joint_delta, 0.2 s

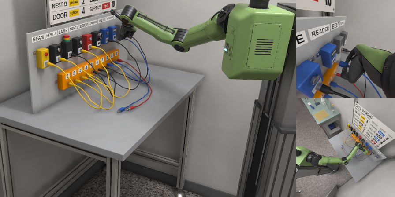R joints 33 53 76 -100 100, 486 -668 206, 32 -26 -91, -49 -87 8, 4, tips 19 33 106, 19 59 108, 7 45 62, -10 43 55. Torso joints 735. Base. Camera 527 1171 676, -10 -91 -40, -99 8 6

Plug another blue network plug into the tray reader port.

R499500496516488496t500508496i501491495m500500500r500499500 B500500500
